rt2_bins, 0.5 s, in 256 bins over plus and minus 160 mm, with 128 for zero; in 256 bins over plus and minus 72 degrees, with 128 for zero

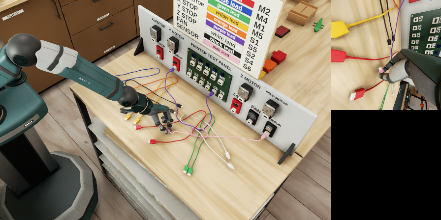R 531 500 22, 64 -8 -77, -7 99 -15, 0, tips 16 37 124, 16 57 125, 7 45 63. Base. Camera 1023 33 1009, -45 42 -78, 69 73 -1

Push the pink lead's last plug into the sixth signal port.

0 128 129 116 138 131 120 255 127 122 130 127 133 130 128 128 128 128 128 128
